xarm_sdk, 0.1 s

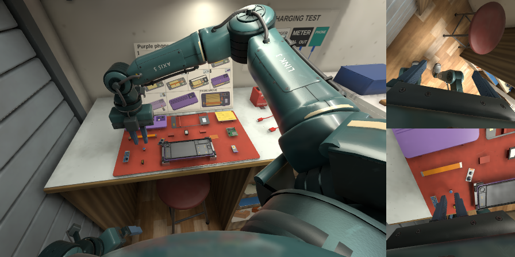R 485 -126 923, 0 -1 -100, -46 -89 1, 19. L 325 54 689, 10 -38 -92, 4 -92 38, 110. Base. Head -37 42. Camera 97 -50 1291, 60 -45 -67, -60 -80 0
right.set_servo_cartesian([485.5, -126.1, 923.3, 179.7, 0.0, -27.5])
right.set_gripper_position(148)
left.set_servo_cartesian([324.9, 53.7, 688.6, 157.5, -4.6, 4.2])
left.set_gripper_position(850)
base.move(0.0, 0.0, 0.0)
head.move(-36.6, 41.7)

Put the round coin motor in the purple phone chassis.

right.set_servo_cartesian([486.1, -125.3, 915.3, 179.7, 0.3, -28.0])
base.move(0.0, -0.1, 0.0)
